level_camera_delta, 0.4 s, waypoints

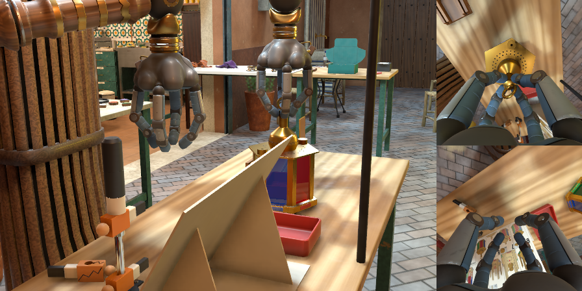R -107 236 993, 0 100 0, 99 0 -16, 40, tips 0 -30 179, 30 0 179, 0 30 179, -30 0 179. L 163 222 1238, 0 100 0, 100 0 -2, 19, tips 0 20 178, 20 1 178, 0 -19 179, -19 0 178. Base. Camera 474, 0 24 97, 100 2 0

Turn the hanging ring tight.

R500500500500500500501t500500500i500500500m500500500r501500500 L500499501499590500485t500489494i484499491m500519490r515500492 B500500500
